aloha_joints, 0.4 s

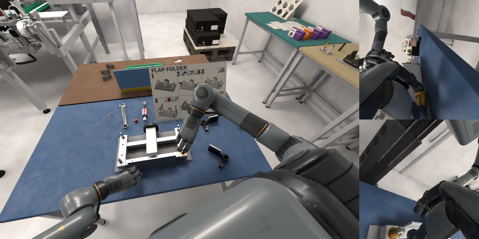R joints 7 50 -14 102 -85 98 69, 377 -188 131, 10 23 -97, -68 73 11, 31, tips 17 23 124, 26 70 125, 6 71 125, -13 40 66. L joints 24 67 -79 123 42 4 -52, 401 43 31, 60 -41 -68, 34 91 -25, 4, tips 16 -33 123, 25 -62 125, 6 -44 70, -13 -40 62. Torso joints 757. Base. Head -27 50. Camera 119 -34 657, 57 -28 -77, -45 -89 0
[0.418, 1.162, -1.374, 2.138, 0.725, 0.069, -0.910, 0.04, 0.016, -0.033, 0.123, 0.025, -0.062, 0.125, 0.006, -0.044, 0.070, -0.013, -0.040, 0.062, 0.125, 0.865, -0.245, 1.789, -1.484, 1.711, 1.204, 0.32, 0.017, 0.023, 0.124, 0.026, 0.070, 0.125, 0.006, 0.071, 0.125, -0.013, 0.040, 0.066, 0.757, 0.000, 0.000, 0.000, -0.464, 0.880]

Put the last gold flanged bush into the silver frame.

[0.406, 1.206, -1.365, 2.180, 0.720, 0.072, -0.903, 0.00, 0.018, -0.036, 0.122, 0.025, -0.059, 0.123, 0.006, -0.044, 0.067, -0.013, -0.041, 0.061, 0.125, 0.865, -0.245, 1.789, -1.485, 1.711, 1.204, 0.32, 0.017, 0.023, 0.124, 0.026, 0.070, 0.125, 0.006, 0.071, 0.125, -0.013, 0.040, 0.066, 0.757, 0.000, 0.000, 0.000, -0.464, 0.880]
